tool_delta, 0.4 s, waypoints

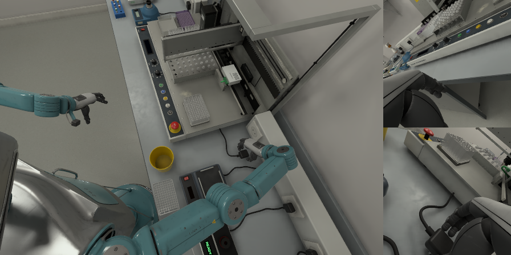R 289 811 231, -5 100 -7, -49 4 87, 44, tips 15 17 124, 21 76 125, 4 76 125. L -385 744 396, 0 100 0, -44 0 -90, 96, tips 15 12 123, 21 -106 124, 4 -106 125. Camera 856, 5 91 40, 100 -5 0

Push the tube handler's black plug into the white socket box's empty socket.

R500500500500500500490t500505500i500495500m500495500 L500500500
